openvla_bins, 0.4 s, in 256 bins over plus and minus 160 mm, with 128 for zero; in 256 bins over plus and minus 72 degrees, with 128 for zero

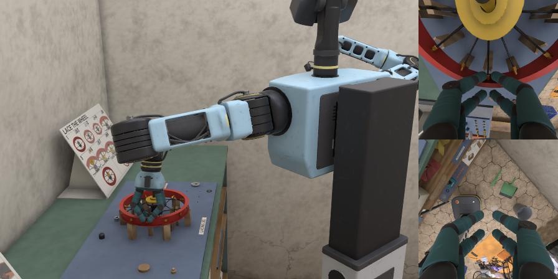R 409 -138 1588, 2 96 30, 80 -19 56, 13, tips 19 -14 131, 19 15 131, -19 15 131, -19 -14 131. L -178 222 1280, -7 100 6, 100 8 -5, 6, tips 18 12 131, 19 -10 130, -19 -10 130, -19 10 130. Base. Camera 683, -2 -95 -30

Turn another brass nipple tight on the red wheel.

128 128 128 128 128 128 29 128 128 128 128 128 128 128 128 128 128 128 128 129 131 127 130 122 136 8 128 125 127 128 131 127 128 131 127 128 125 127 128 128 128
